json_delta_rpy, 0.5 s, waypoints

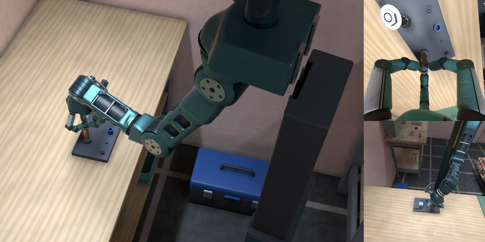R 535 -109 92, -1 0 -100, -68 73 0, 20, tips 0 -19 136, 16 9 136, -16 9 136. Base. Camera -150 828 1432, 24 -61 -75, -91 -42 5

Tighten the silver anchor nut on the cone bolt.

{"arm": {"position": {"x": 0.2, "y": -0.3, "z": -0.9}, "rotation": {"roll": 0.2, "pitch": -0.3, "yaw": -6.3}, "grip": 0.00, "thumb": {"thumb_x": 0.0, "thumb_y": 6.8, "thumb_z": -2.5}, "index": {"index_x": -7.2, "index_y": -4.2, "index_z": -3.5}, "middle": {"middle_x": 7.3, "middle_y": -4.3, "middle_z": -4.0}}, "base": {"forward": -0.1, "left": 0.0, "turn_left": 0.0}}
